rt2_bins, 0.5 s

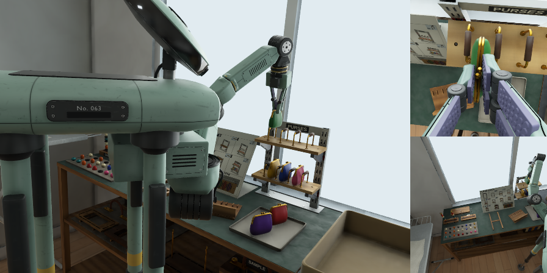R 692 359 1199, 21 21 -96, 59 -80 -5, 8. Base. Camera -20 -711 1354, 35 91 -23, 94 -35 6

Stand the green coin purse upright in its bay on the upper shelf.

0 136 133 119 129 127 129 240 128 128 128
